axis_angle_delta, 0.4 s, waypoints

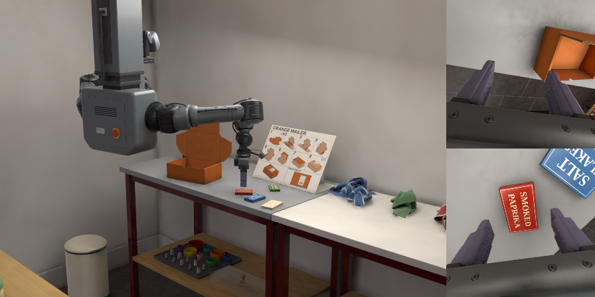R 428 -362 61, 0 0 -100, -85 -53 0, 83. L 531 276 211, 1 -35 -94, 3 -94 35, 72. Base. Camera -1683 -1735 790, 80 56 -22, 58 -82 0

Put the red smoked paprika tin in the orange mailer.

right position: 0.0 -0.2 -4.8; rotation: -0.04 0.08 -1.00 1.6
left position: 0.0 0.0 -0.1; rotation: 0.99 -0.02 0.12 0.3
base: 0.0 0.0 0.0
